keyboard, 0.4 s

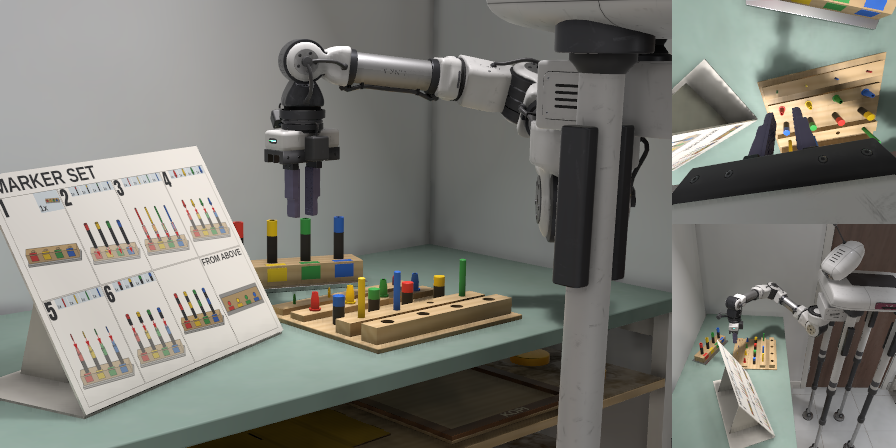R -50 263 1680, 0 100 0, 76 0 65, 24. Base. Camera 429, 0 17 99, 100 -1 0

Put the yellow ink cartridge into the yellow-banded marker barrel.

> d50 f10 s74
